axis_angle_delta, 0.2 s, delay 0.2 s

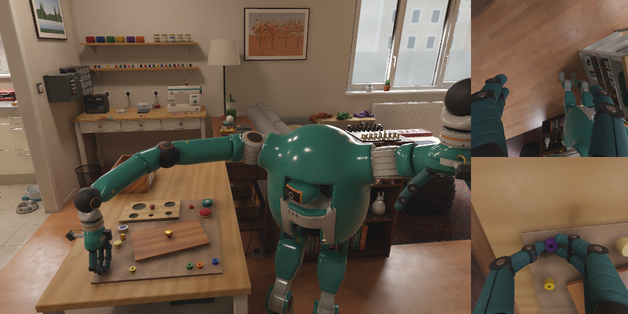R 590 -524 24, -1 -1 -100, -88 -47 2, 14, tips 0 -15 143, 12 16 145, -12 16 145. L 425 324 335, 0 0 -100, 0 -100 0, 126, tips 0 75 145, 12 -74 147, -12 -74 147. Base. Camera 1112 178 662, -85 -40 -34, -42 91 -1

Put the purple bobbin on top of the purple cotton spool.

right position: 0.0 0.0 0.1; rotation: -0.88 0.25 -0.41 0.1; gripper: 0.0; thumb: 0.0 0.5 -0.1; index: 0.0 -0.5 -0.1; middle: 0.0 -0.5 -0.1
left position: 0.0 0.0 0.0
base: 0.0 0.0 0.0
